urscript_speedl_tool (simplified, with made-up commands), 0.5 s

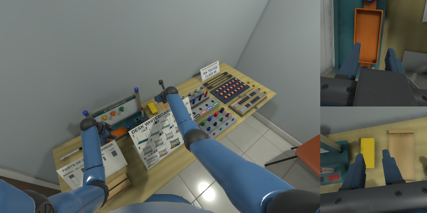R -12 725 651, -33 78 53, 82 -4 57, 33. L -310 804 413, 22 94 27, 50 13 -86, 48. Base. Head 0 52. Camera 897, 0 78 62, 100 0 0

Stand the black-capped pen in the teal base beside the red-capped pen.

right: speedl(in_tool([0.000, 0.000, 0.000, 0.00, 0.00, 0.00]), a=5)
right: rq_move(167)
left: speedl(in_tool([-0.234, -0.004, -0.041, -0.13, -0.60, 0.15]), a=5)
left: rq_move(52)
set_base([0.000, 0.000, 0.000])
set_head([0.00, 0.00])
